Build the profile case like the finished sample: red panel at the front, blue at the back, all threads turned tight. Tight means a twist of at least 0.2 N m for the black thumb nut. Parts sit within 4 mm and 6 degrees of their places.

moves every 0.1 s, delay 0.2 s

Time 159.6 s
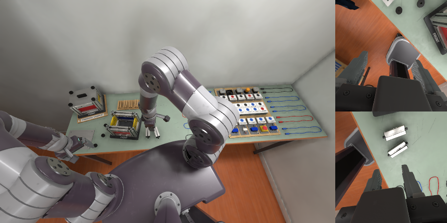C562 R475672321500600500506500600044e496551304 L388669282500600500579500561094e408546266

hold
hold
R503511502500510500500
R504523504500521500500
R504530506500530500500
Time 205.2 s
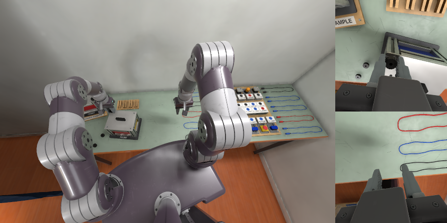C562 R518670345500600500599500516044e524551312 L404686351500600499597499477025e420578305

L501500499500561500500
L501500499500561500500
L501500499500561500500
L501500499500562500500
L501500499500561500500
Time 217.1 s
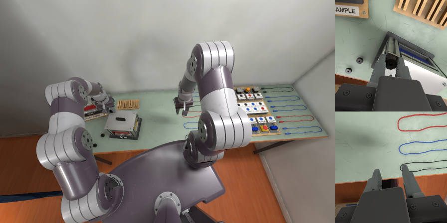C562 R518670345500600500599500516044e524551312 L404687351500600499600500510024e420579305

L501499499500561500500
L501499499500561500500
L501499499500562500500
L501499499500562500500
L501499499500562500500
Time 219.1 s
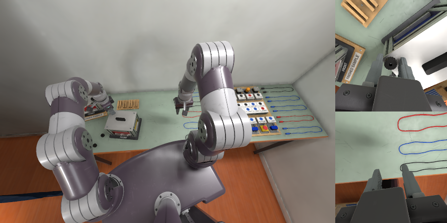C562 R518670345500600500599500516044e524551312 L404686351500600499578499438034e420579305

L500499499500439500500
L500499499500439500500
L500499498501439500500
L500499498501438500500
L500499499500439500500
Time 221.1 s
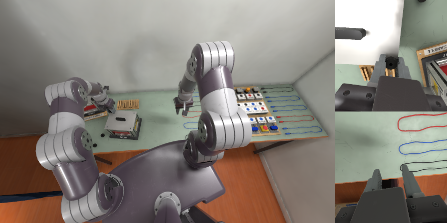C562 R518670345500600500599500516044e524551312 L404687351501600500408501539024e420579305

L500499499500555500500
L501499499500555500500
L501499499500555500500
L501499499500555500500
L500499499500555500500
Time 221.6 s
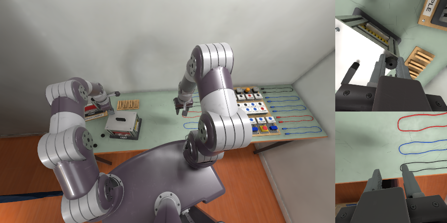C562 R518671345500600500599500516044e524552312 L404688351500600499485501599024e420579306

L500499499500555500500
L500499499500551500500
L501499499500533500500
hold
hold
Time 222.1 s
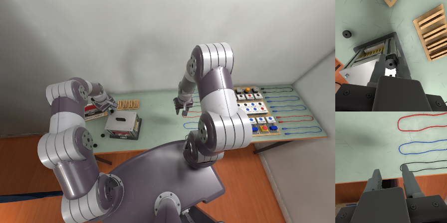C562 R518671345500600500599500516044e524552312 L404688351500600499566501575024e420579306

hold
hold
L500498499500511500500
L500498499500522500500
L500498499500527500500
L501498499500527500500
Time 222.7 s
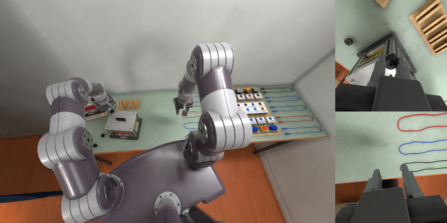C562 R518671344500600500599500516044e524552312 L404688351500600499578500563024e420579306

L501498499500527500500
L501498499500527500500
L501498499500528500500
L501498499500527500500
L501498499500527500500
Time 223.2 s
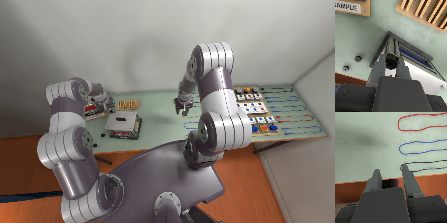C562 R518671344500600500599500516044e524552312 L404688351500600499598500517024e420579306

L500498499500527500500
L500498499500521500500
L501499499500490500500
hold
hold
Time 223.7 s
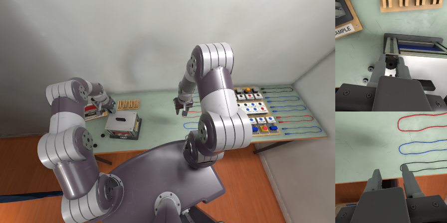C562 R518671344500600500599500516044e524552312 L404688351500600499600500490024e420579306

hold
L501499498500499500490
L501499498500506500500
L500498498500519500500
L500498497500523500500
L500498497500514500500
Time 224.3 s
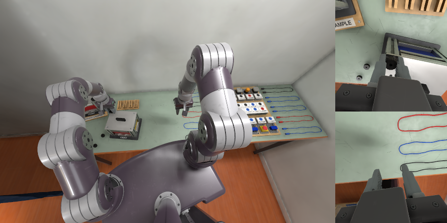C562 R518671344500600500599500516044e524552311 L404688351500600499600500491023e420579306

hold
hold
L500498498500502500516
hold
L500498498
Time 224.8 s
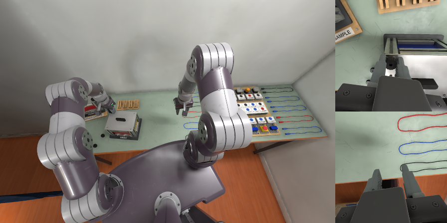C562 R518671344500600500599500516044e524552311 L404688351500600499597499475029e420579305

hold
L500498499
L500489499
L500480498500499500500
L496477493501495500500
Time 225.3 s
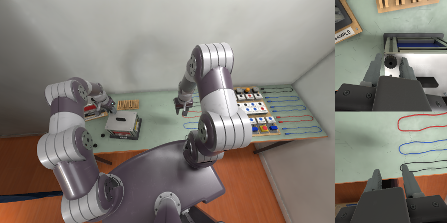C562 R518671345500600500599500516044e524552312 L404687351500600499597499474039e420578305

L491482484500488500500
L482489474500478500500
L476497466500470500500
L473504461500465500500
L472510460500464500500
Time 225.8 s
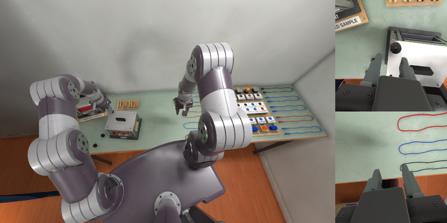C562 R518671345500600500599500516044e524552312 L399678344500600500600500497039e416569298

L474517462500464500500
L477524465500464500500
L481532472500464500500
L485539479500466500500
L491543487500475500500
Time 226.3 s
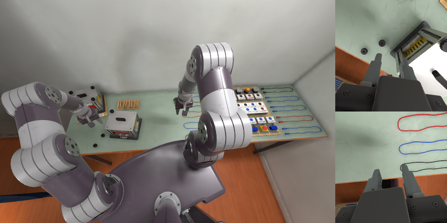C562 R518670345500600500599500516044e524552312 L386687325500600500581499559039e406572293

L497542494500486500500
L500534499500494501500
L501523500
L501511500
hold
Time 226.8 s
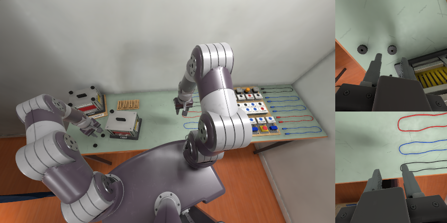C562 R518671345500600500599500516044e524552312 L383707320500600500557500582039e401587296

hold
hold
L501500499
L501502500
L501511500500501500500
L501521500
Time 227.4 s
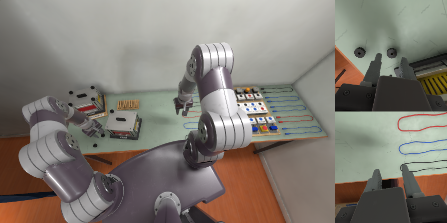C562 R518671345500600500599500516044e524552312 L383709320500600500558500582039e401588296

L501526500
L501523500
L501513500
L500504499
hold
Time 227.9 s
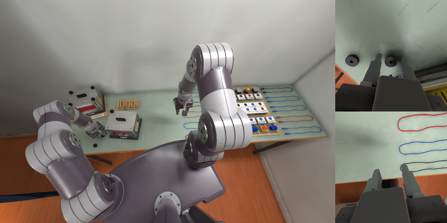C562 R518671345500600500599500516044e524552312 L383720320500600500558500581039e400598298

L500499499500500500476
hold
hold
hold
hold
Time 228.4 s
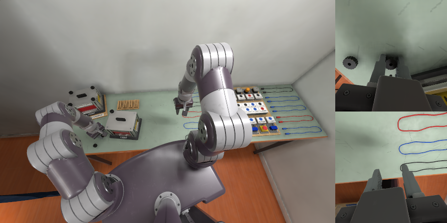C562 R518671345500600500599500516044e524552312 L383720320500600500558500581024e400599298

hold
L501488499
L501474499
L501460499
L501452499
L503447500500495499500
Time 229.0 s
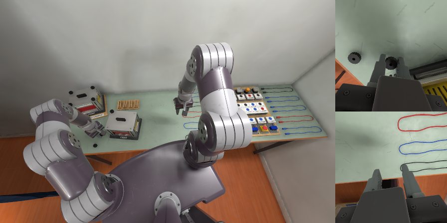C562 R518671345500600500599500516044e524552312 L383711320500600500558500581024e401590296

L506447501500489499500
L515451505499477499500
L526456511499466499500
L536463516500461499500
L542470519500460499500
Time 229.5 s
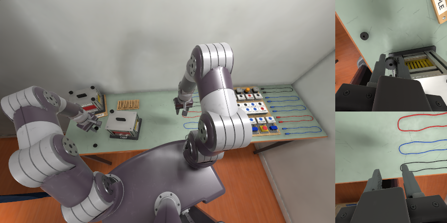C562 R518670345500600500599500516044e524552312 L389686323500600500531500595024e409568292

L545477520500460499500
L547482521500459498500
L548487521500460498500
L549491522500460499500
L550495523500459499500
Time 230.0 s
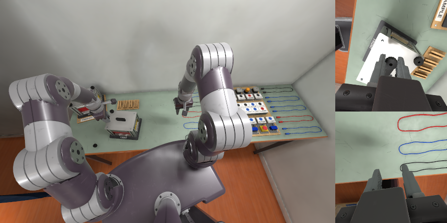C562 R518671345500600500599500516044e524552312 L411674334500600500460500592024e424561294

L550498523501459499500
L549503521501460499500
L546508521501462499500
L534513515500473499500
L522515509500483499500
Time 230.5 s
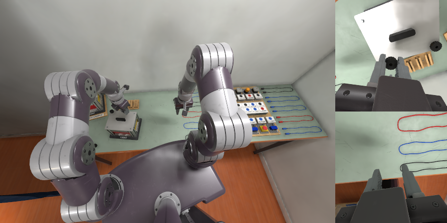C562 R518671345500600500599500516044e524552312 L434674345500600500413500548024e436562299

L510510504501492499500
L503504500
hold
hold
hold
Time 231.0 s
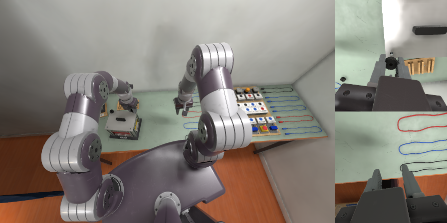C562 R518671345500600500599500516044e524552312 L442679349500600500404500528024e442568303

L499501500
L498503499
L498504499
L499504498
L500504499
